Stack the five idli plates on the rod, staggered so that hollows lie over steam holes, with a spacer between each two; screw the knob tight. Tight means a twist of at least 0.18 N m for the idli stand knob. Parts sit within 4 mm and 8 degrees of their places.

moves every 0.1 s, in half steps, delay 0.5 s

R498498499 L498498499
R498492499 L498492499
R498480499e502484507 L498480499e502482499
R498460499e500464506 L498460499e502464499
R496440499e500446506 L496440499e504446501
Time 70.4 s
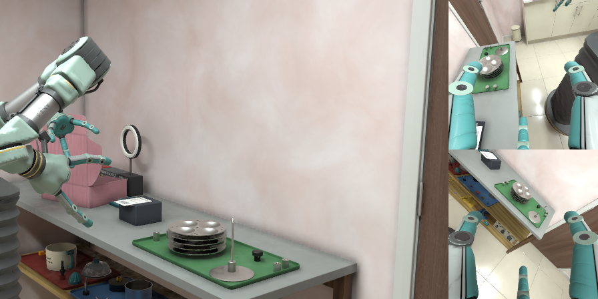C509 R426576576546548574586495450142t500418647i571541647m429541647e426506581 L386573718555551434441468426142t500582647i571459647m429459647e299586765

R496430499e498436508 L496430499e504436501
R496430499e498436508 L496430499e504436501
R498434499e500440506 L498434499e504438499
R498440499e503444505 L498440499e502442499
R498450499e508452500 L499448498e501448498
R499466498e511468499 L499466498e497462497
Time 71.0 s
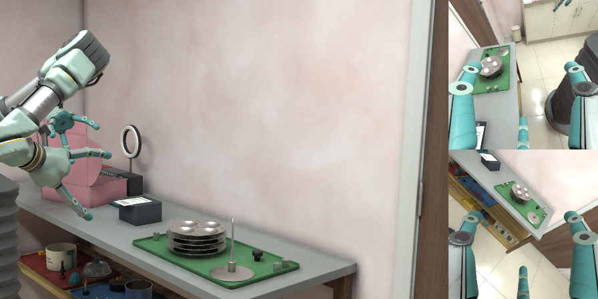C509 R426572576546549574586495450142t500418647i571541647m429541647e425501581 L386568718555551434441468426142t500582647i571459647m429459647e299581765

hold
hold
hold
hold
hold
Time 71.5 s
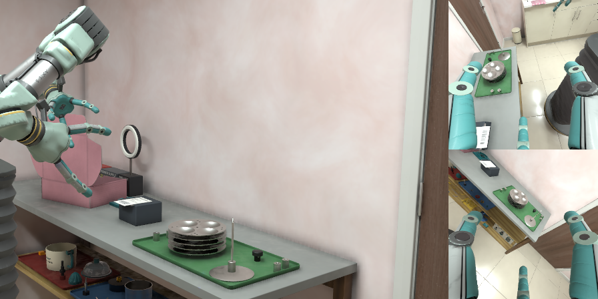C509 R426559576546549574586495450142t500418647i571541647m429541647e425489581 L386555718555551434441468426142t500582647i571459647m429459647e299569765

hold
B500499501
B503494503
B507484508
B512473514
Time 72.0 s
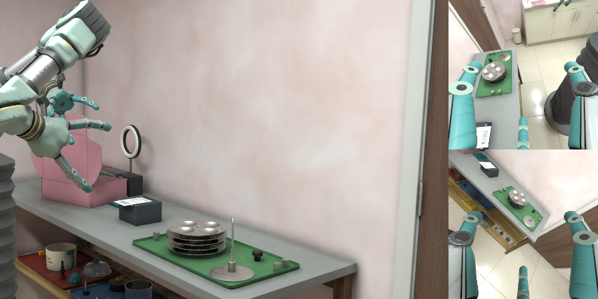C509 R426557576546549574586495450142t500418647i571541647m429541647e426487581 L386554718555551434441468426142t500582647i571459647m429459647e299566765

R508502494 B515463519
B520454523
L504496493 B523447527
B526441531
B528437533
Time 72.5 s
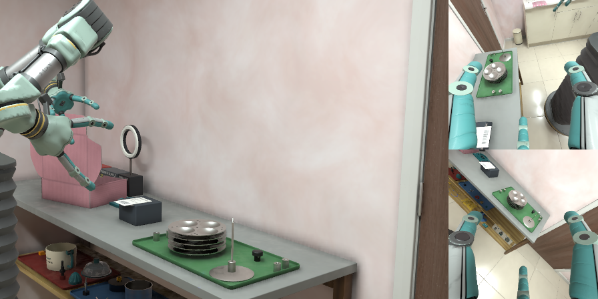C509 R429556577545549575587494451142t500418647i571541647m429541647e429487580 L387553718556551434441468426142t500582647i571459647m429459647e300566764

B530434534
B530433535
B529434535
B528437533
B526441530
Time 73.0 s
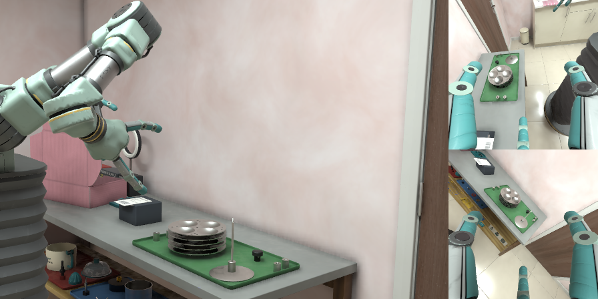C509 R458557573538549579591495459142t500418647i571541647m429541647e454487578 L404553709561551440449468420142t500582647i571459647m429459647e311566750

B524447527
B520454524
B516463520
B512472515
B508482509
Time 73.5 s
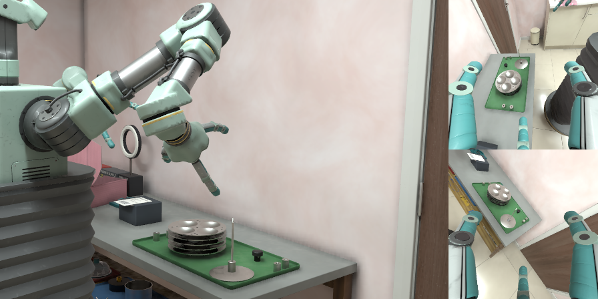C509 R496557573528549583595495470142t500418647i571541647m429541647e491487578 L425553702568551447458468415142t500582647i571459647m429459647e327566731

hold
hold
hold
hold
hold
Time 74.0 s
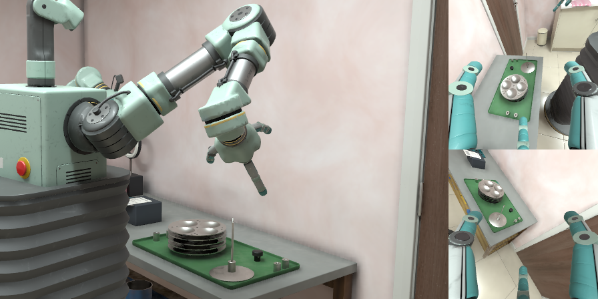C509 R518557576522549585597495477142t500418647i571541647m429541647e514486580 L438553700571551452465468412142t500582647i571459647m429459647e339566720

hold
hold
hold
hold
hold
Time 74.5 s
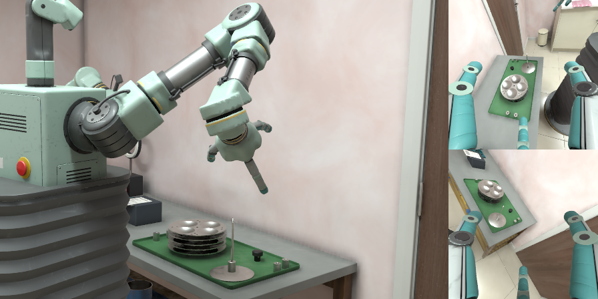C509 R517556576523548585597495477142t500418647i571541647m429541647e517486580 L437553700572551453465468412142t500582647i571459647m429459647e341566719

hold
hold
hold
R489498473488500507500t500505500i496498500m504498500e497496505 L495486475492506495500t500495500i495503500m505503500
R477498444474498514500t500512500i490494500m510494500e497498508 L490472450482514488500t500488500i489506500m511506500
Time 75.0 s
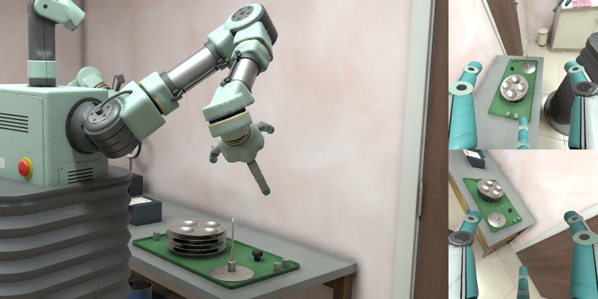C509 R519557576522549585597495477142t500418647i571541647m429541647e517486580 L438553700572551453465468412142t500582647i571459647m429459647e341566720

R462494408455498521500i490494500m510494500 L482454419467524478500t500488500i490506500m510506500
R450490383443498529500t500510499i491495499m509495499 L474440397456530472500t500490500i491505500m509505500
R438474371431498536500t500506500i491495500m509495500 L465424386444534466500t500494500i490506500m510506500
R429458370426500545500t500505500i490495500m510495500 L455410387436536463500t500495500i490506500m510506500
R423434380422502550500t500505500i490494500m510494500 L445400397427534462500t500495500i490506500m510506500
